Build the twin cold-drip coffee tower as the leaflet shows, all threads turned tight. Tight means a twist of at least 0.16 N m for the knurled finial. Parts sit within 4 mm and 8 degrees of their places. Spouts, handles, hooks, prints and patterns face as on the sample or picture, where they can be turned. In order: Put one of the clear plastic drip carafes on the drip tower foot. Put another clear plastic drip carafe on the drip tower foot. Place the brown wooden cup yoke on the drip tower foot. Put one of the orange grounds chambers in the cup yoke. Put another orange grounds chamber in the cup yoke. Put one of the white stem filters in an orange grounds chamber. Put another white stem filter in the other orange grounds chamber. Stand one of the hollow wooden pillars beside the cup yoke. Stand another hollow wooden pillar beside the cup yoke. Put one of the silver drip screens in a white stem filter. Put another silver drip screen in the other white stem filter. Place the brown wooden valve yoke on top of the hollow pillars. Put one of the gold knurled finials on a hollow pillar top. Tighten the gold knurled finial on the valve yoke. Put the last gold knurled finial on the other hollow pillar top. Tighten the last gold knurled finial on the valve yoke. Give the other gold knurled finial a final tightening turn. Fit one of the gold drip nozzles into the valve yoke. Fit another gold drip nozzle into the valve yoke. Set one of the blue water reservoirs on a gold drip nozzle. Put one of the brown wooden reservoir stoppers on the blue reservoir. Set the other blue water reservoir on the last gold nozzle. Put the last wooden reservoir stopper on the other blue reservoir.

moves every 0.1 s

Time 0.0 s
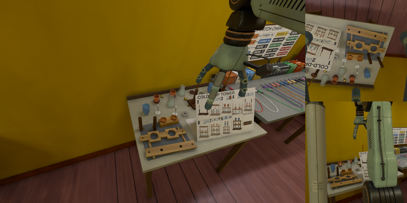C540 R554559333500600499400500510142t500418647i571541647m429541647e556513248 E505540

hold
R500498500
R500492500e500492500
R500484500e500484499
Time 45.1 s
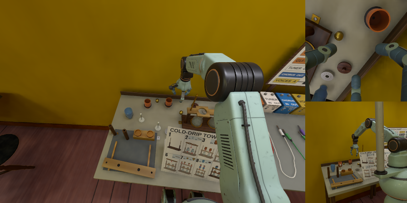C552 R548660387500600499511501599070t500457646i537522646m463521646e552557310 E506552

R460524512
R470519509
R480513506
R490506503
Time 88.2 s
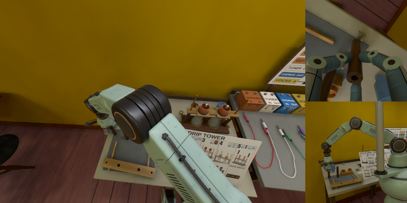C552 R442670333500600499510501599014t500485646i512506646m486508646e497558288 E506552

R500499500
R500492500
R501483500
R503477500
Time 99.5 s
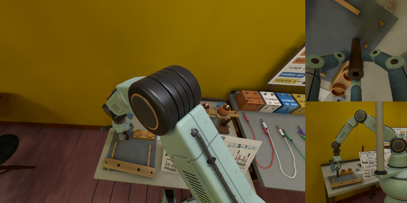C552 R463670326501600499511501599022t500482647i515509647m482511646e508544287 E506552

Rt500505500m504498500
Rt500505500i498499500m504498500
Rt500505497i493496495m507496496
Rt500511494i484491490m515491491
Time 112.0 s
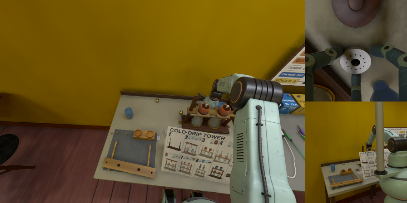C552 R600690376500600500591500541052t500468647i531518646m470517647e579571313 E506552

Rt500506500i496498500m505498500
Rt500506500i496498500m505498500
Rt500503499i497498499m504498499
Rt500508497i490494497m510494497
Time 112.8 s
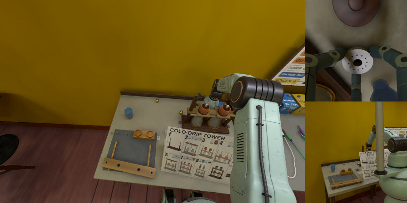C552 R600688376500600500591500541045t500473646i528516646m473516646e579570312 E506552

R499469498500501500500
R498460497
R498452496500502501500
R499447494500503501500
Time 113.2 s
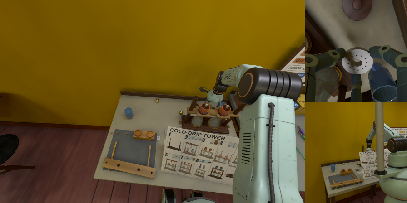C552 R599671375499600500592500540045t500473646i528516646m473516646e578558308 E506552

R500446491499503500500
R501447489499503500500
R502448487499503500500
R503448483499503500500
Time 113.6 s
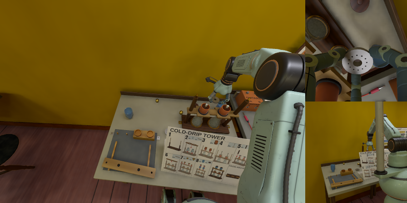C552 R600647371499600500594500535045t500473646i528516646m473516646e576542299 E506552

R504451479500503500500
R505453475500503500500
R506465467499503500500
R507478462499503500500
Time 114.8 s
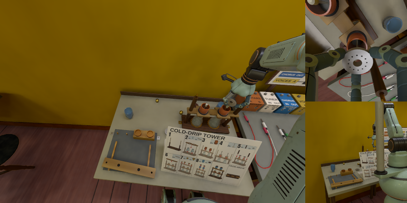C552 R604628348500600500596501528044t500473646i527516646m473516646e573523279 E506552

R499511500500500499500
R500509500
R500507500
R500507500
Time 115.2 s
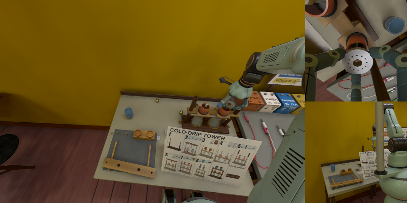C552 R604632348501600500596500529044t500473646i527516646m473516646e574524280 E506552

R500508500
R500509500
R500511500
R500512500
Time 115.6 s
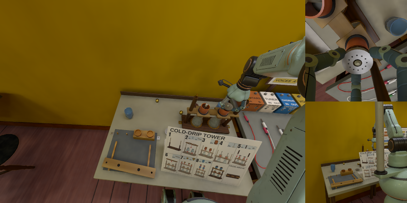C552 R604636348500600500596500528044t500473646i527516646m473516646e574525282 E506552

R500510500
R500508500
R500504500
hold
hold
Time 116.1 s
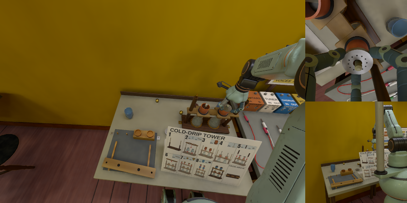C552 R604639348500600500596500528045t500473646i527516646m473516646e575526283 E506552

Rt500509497i487494496m513493496
Rt500503499i495498499m505498499
Rt500499500i501500500m499500500
R500502500t500497500i503501500m497501500
Rt500495500i504502500m496502500
Rt500482500i513508500m487508500
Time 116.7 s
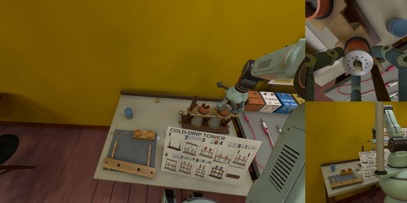C552 R604640348500600500596500528053t500468646i531518646m469517647e575526284 E506552

Rt500484500i511507500m489506500
Rt500489500i507504500m493504500
hold
hold
R500498500
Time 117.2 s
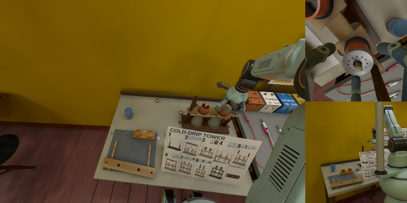C552 R604639348500600500596500528075t500455647i540523646m460523647e575526284 E506552

R500489500
R497481498
R485480490
R471482482
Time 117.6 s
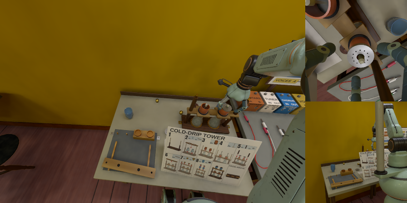C552 R601633347501600500596500528075t500455647i540523646m460523647e572523279 E506552

R460488476
R454494474
R453497474500500501500
R452499474
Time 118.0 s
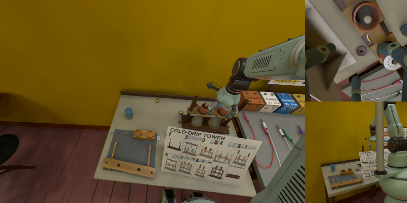C552 R582629336501600500596499528075t500455647i540523646m460523647e564515268 E506552

R451502475
R451506479
R450513487499500501500
R452520496
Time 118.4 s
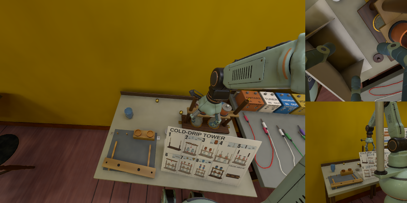C552 R563631327501600500596499528075t500455647i540523646m460523647e557511262 E506552

R457529504
R463536510
R469542512
R472547512
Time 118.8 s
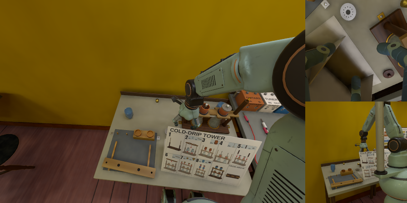C552 R543647330501600499596499528075t500455647i540523646m460523647e551518275 E506552

R476548511
R478549509
R480547508
R482544508
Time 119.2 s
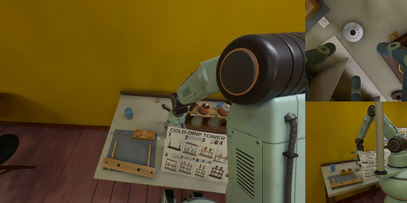C552 R533669334501600499596500528075t500455647i540523646m460523647e544531291 E506552

R487534506
R491523503
R496511502
hold
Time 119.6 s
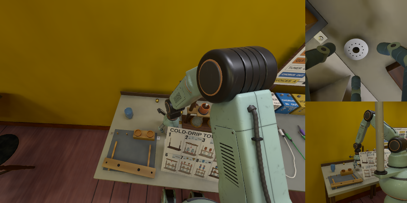C552 R529680336501600499596500528075t500455647i540523646m460523647e541539298 E506552

hold
hold
R500506499t500505500i496498500m505498500
R500513499
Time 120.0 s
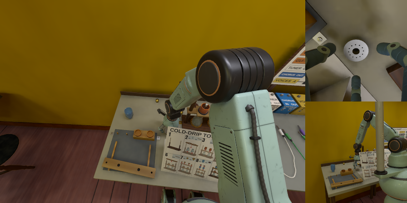C552 R529681336500600499596500528072t500457647i538522646m462522647e541540299 E506552

R500518500t500505500i496498500m505498500
R500518501t500505500i496498500m504497500
R500515500t500505500i496498500m504497500
R500511500t500505500i496498500m505497500
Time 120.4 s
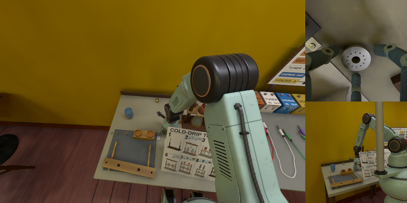C552 R529688336500600499596500528061t500463647i534520646m467519647e540545303 E506552

R500506500t500505500i496497500m505497500
Rt500505500i496497500m505497500
Rt500505500i496497500m505497500
Rt500505500i496498500m505497500
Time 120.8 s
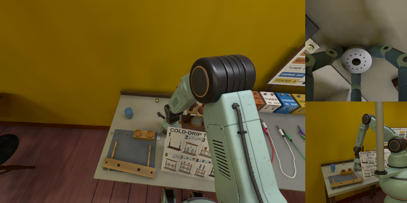C552 R529689336500600499596500528050t500468647i530517646m472516647e540547303 E506552

Rt500505500i496498500m505497500
Rt500501500i499500500m501500500
Rt500505498i494496498m507496497
Rt500510496i488493495m513492494
R500499500t500514495i483490493m518489492
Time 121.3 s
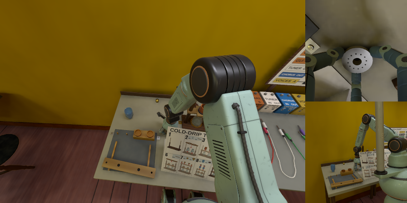C552 R529689336500600499596500528046t500470647i529516646m474515647e540547303 E506552

R501491500
R502482499
R507474497m516490493
R513468496
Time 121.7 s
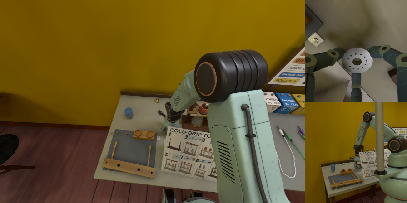C552 R530684335500600500596500528044t500471646i528515646m475515646e541541300 E506552

R520463493
R525458491
R527457491500499500500
R528457491499497500500
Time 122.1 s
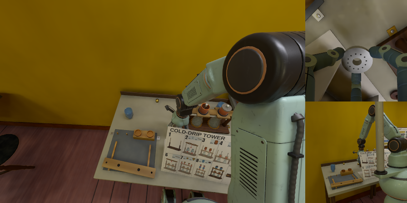C552 R541664332500600500596500529044t500471646i528515646m475515646e549527288 E506552

R528458491499495500500
R529458492500493500500
R530459493500489499500
R530460495499486499500
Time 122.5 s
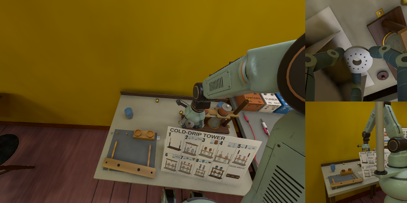C552 R553646328499600500592500540044t500471646i528515646m475515646e555516272 E506552

R529464500499484500500
R529467505499482500500
R528473511500482499500
R526478516500483499500
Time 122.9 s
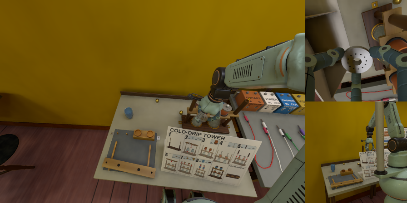C552 R566631330499600500578501562044t500471646i528515646m475515646e559512264 E506552

R522485521499483499500
R519490524500482499500
R514494522500482500500
R509497519500483500500i483492494m515490493
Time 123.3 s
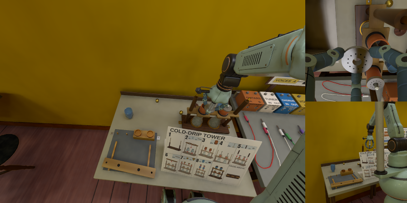C552 R574626339499600499559501581044t500471646i528515646m475515646e561515269 E506552

R505499516501483500500
R504499515501483499500
R503500514500482499500
R502501512500483500500
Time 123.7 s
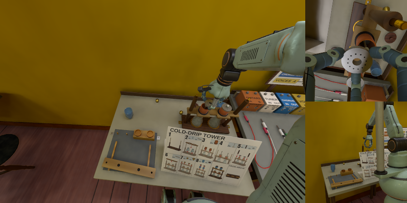C552 R576626346500600500535500594044t500471646i527516646m475514646e562517274 E506552

R501501512500484500500
R501500511501485500500
R501500508501488500500
R501500504500493500500
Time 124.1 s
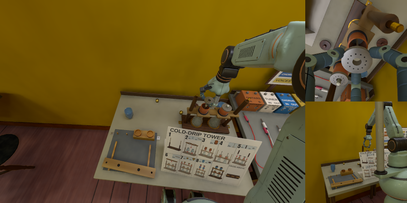C552 R577626350499600500515500599044t500471646i527516646m475514646e563519277 E506552

R500500502500496500500
R500500501
hold
hold
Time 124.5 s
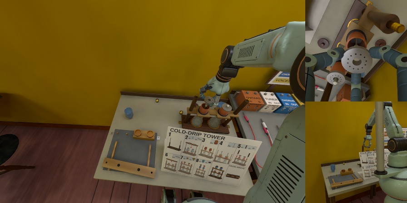C552 R577626351499600500510500599044t500471646i527516646m475514646e563520277 E506552

R500506500499500500500
R500511500
R500511500
R500509500
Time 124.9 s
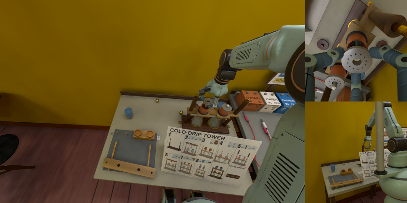C552 R577630351499600499510501599044t500471646i527516646m475514646e563521279 E506552

R500508499
R500507499
R500508500
R500509500
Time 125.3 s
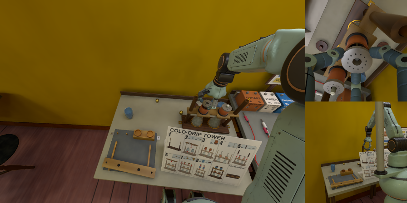C552 R577634351499600499510501599044t500471646i527516646m475514646e564522281 E506552

R500511500
R500512500
R500511500
R500507500
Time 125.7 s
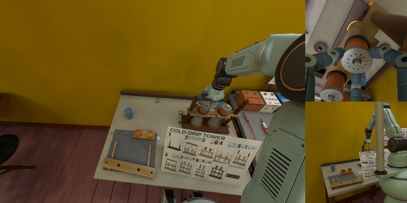C552 R577639351499600499510501599044t500471646i527516646m475514646e564524283 E506552

R500504500
R500501500
hold
Rt500513495i485491494m516491494
Rt500510496i488493496m512493495
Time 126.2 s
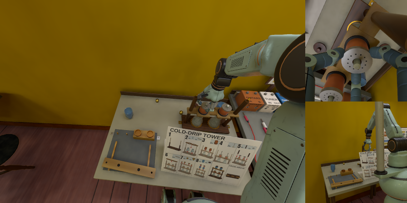C552 R577639351499600499510501599044t500471646i528516646m475515646e564524283 E506552

Rt500503499i496498499m504497499
Rt500499500i501501500m499500500
Rt500497500i503502500m497501500
Rt500495500i504503500m496502500
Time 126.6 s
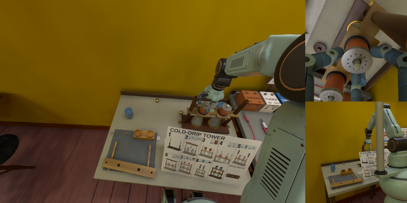C552 R577639351499600499510501599049t500468646i530517646m472516646e564524283 E506552

R500501500t500482500i515509500m484509500
Ri513508500
Ri509505500m489507500
Rt500496500
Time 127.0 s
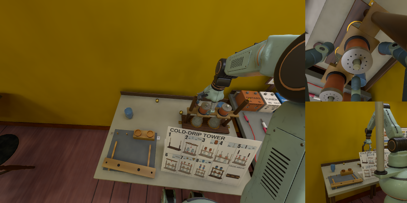C552 R577639351499600499510501599080t500452646i542524646m459524647e564524283 E506552

hold
R500498500
R500490500
R499481502
R493472508500501500500
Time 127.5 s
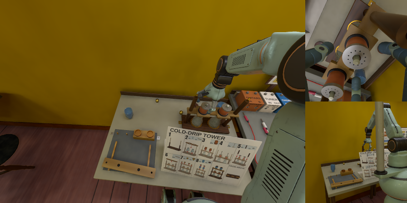C552 R577635351499600499510501599081t500452646i542524646m458524646e564523281 E506552

R486466513500503500500
R477463510500503500500
R469462502500503500500
R464466488500503500500
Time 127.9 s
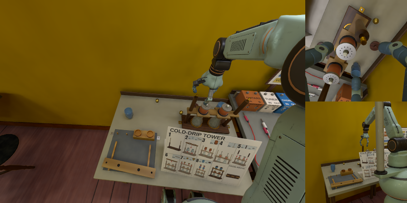C552 R567619355500600500514501599081t500452646i542524646m458524646e560519277 E506552

R463473477500502500500
R461481473500502501500
R459489472
R456498472499501500500
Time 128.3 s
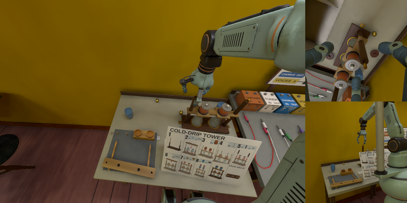C552 R550610344500600500517500599081t500452646i542524646m458524646e555512264 E506552

R455507474499501500500
R455515477
R456520480500501501500
R457524481
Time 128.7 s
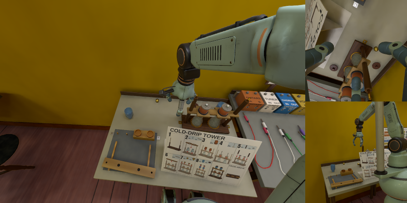C552 R530616334500600500519500598081t500452646i542524646m458524646e550511260 E506552

R458527481500501501500
R460529481
R461530480
R464531479
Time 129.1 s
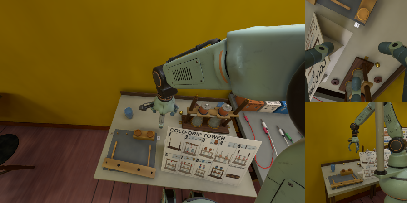C552 R513628325500600500520500598081t500452646i542524646m458524646e544513264 E506552

R464532477
R466533476
R468533475
R469534473
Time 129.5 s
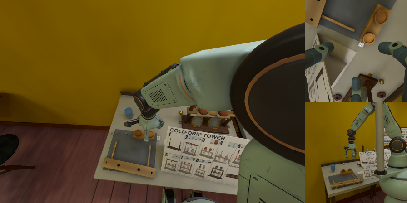C552 R498643315501600500520500598081t500452646i542524646m458524646e535516268 E506552

R471534472
R473534472
R473534472
R473535470
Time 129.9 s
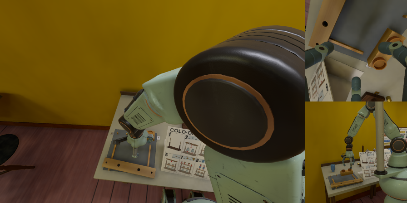C552 R485658302501600500520500598081t500452646i542524646m458524646e523523272 E506552

R475535470
R476533471
R478530473
R484523479
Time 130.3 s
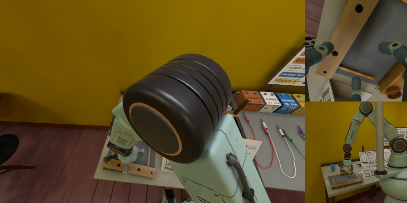C552 R475672289501600500520500598081t500452646i542524646m458524646e508531273 E506552

R490516486
R495507494
R498502498
hold
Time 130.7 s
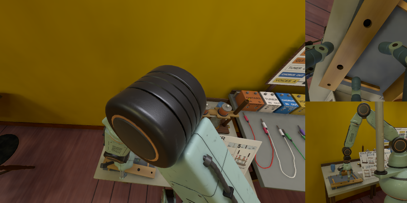C552 R472677286500600500520500598081t500452646i542524646m458524646e504534273 E506552

hold
R500506501
R500513501
R500517501
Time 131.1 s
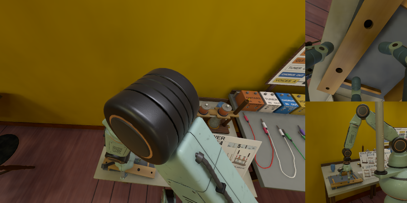C552 R472680286500600500520500598081t500452646i542524646m458524646e503536274 E506552

R500519500
R500516500
R500511500
R500505500
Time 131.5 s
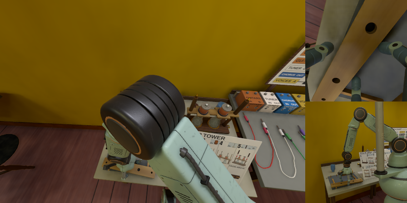C552 R472687286500600500520500598081t500452646i542524646m458524646e499541277 E506552

hold
hold
Rt500511500i491495500m509495500
Rt500513500i489494501m512493500
Ri489494500
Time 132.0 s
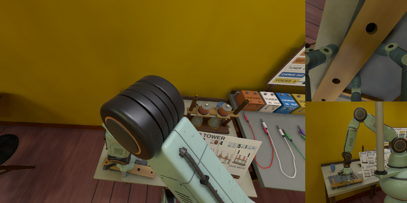C552 R472687286500600500520500598064t500460647i535521647m466520647e499542277 E506552

Rt500507500i492495500
Rt500509499i490493499m508494499
Rt500512498i490490499m509491499
Rt500515497i491489498m510489498
